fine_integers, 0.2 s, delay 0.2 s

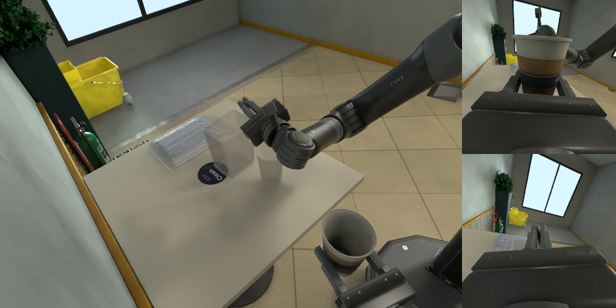R 411 -603 343, -16 -98 7, -91 18 36, 6. L 522 -223 249, -32 -94 8, -95 32 0, 66. Camera 789 -114 743, -39 -62 -68, -77 63 -13
41063,-60300,34286,12091,-9803,8254,601,52210,-22278,24918,9160,-12743,9939,6617

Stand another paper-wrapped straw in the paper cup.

43993,-57798,40664,13809,-9099,10029,721,52207,-22256,24919,9159,-12741,9948,6463
